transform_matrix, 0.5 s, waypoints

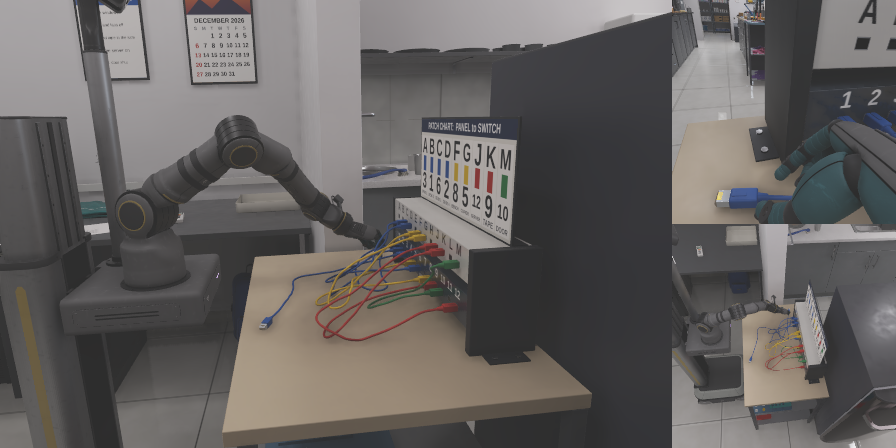R 604 186 37, 39 52 -76, 80 -60 0, 13, tips 12 21 104, 13 58 105, 5 36 62. Base. Camera 366 -1004 394, 10 97 -23, 99 -11 -3
matrix: 0.456 0.798 0.394 0.604 0.602 -0.603 0.523 0.186 0.655 -0.001 -0.755 0.037; gripper: 0.013; thumb: 0.012 0.021 0.104; index: 0.013 0.058 0.105; middle: 0.005 0.036 0.062
base: 0.000 0.000 0.000

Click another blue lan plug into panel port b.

matrix: 0.456 0.797 0.397 0.620 0.600 -0.604 0.524 0.208 0.658 -0.001 -0.753 0.023; thumb: 0.012 0.022 0.104; middle: 0.006 0.035 0.062
